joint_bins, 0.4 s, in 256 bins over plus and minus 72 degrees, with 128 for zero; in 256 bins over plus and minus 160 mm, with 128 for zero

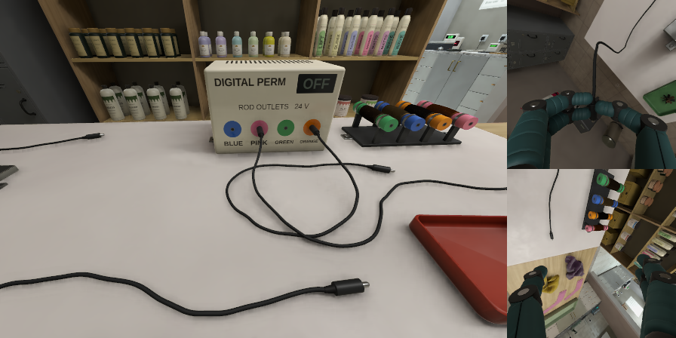R joints 0 125 22 132 -105 58 -138, 452 -339 280, 70 -15 -70, 67 49 56, 126, tips 0 -75 146, 12 74 147, -12 74 147. L joints 52 135 -63 86 102 -56 34, 274 788 304, 23 54 -81, -52 -64 -57, 3, tips 0 13 129, 12 -7 129, -12 -8 131. Torso joints 476. Base. Head 11 35. Camera 194 16 195, 80 15 -58, 19 -98 0

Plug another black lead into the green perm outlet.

128 128 128 128 128 128 128 255 128 128 128 128 128 128 128 128 128 128 121 144 138 133 108 116 0 128 128 128 128 128 128 128 128 128 128 128 128 128 128 128
